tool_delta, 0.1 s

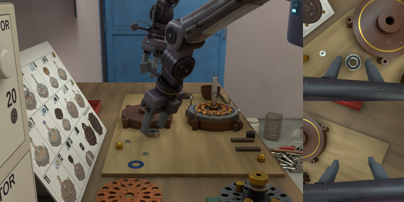R -15 251 1167, -24 96 -11, -42 0 91, 68. L 3 337 854, -29 91 29, 71 0 70, 54. Base. Camera 1214, 0 29 96, 100 0 0

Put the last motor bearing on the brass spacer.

R500500500 L497500505500500500500 B500500500
